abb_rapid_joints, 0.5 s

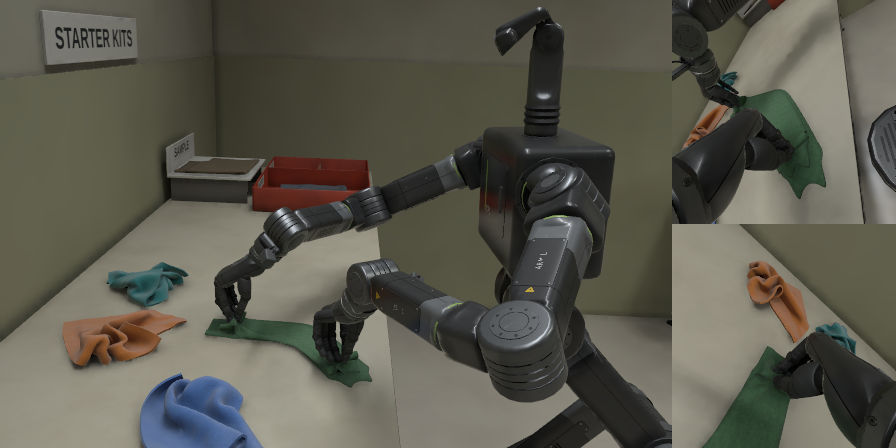R joints 64 9 -69 73 24 -76 62, 607 -8 34, 3 0 -100, 100 -6 3, 0, tips 16 37 125, 23 50 126, 4 48 126, -13 47 122, -27 49 109. L joints 52 60 -69 123 66 -50 -1, 374 142 34, 1 -2 -100, -49 87 -3, 0, tips 13 -41 125, 21 -46 124, 4 -48 126, -13 -47 122, -28 -49 109. Torso joints 280. Base. Camera 408 1170 602, -1 -96 -29, -100 0 4
T_ROB_R: MoveAbsJ [64.2,9.5,-68.6,72.8,24.5,-76.3,62.3], vmax, fine, tool0;
T_ROB_R: g_MoveTo 0.0;
T_ROB_R: Set_thumb [15.7,37.3,125.2];
T_ROB_R: Set_index [22.8,50.1,125.6];
T_ROB_R: Set_middle [4.4,47.9,125.7];
T_ROB_R: Set_ring [-12.9,46.7,122.0];
T_ROB_R: Set_little [-27.2,49.3,109.2];
T_ROB_L: MoveAbsJ [51.5,59.8,-68.6,123.3,65.5,-49.6,-0.6], vmax, fine, tool0;
T_ROB_L: g_MoveTo 0.0;
T_ROB_L: Set_thumb [12.6,-41.4,125.0];
T_ROB_L: Set_index [21.2,-46.3,124.2];
T_ROB_L: Set_middle [3.7,-47.5,125.6];
T_ROB_L: Set_ring [-12.9,-47.4,121.6];
T_ROB_L: Set_little [-27.7,-49.1,109.0];
Set_torso [280.4];
Set_base [0.0,0.0,0.0];

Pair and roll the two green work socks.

T_ROB_R: MoveAbsJ [63.1,9.6,-69.0,72.0,23.7,-74.9,62.5], vmax, fine, tool0;
T_ROB_R: Set_thumb [16.2,54.6,118.9];
T_ROB_R: Set_index [20.4,39.4,121.7];
T_ROB_R: Set_middle [4.7,43.0,123.2];
T_ROB_R: Set_ring [-12.9,46.6,122.0];
T_ROB_R: Set_little [-27.1,50.0,109.2];
T_ROB_L: MoveAbsJ [51.3,59.6,-70.8,122.9,63.6,-47.8,0.2], vmax, fine, tool0;
T_ROB_L: g_MoveTo 0.5;
T_ROB_L: Set_thumb [16.4,-58.9,118.8];
T_ROB_L: Set_index [20.4,-41.9,122.0];
T_ROB_L: Set_middle [4.1,-42.0,123.2];
T_ROB_L: Set_ring [-12.9,-47.6,121.6];
Set_base [0.0,0.1,0.0];
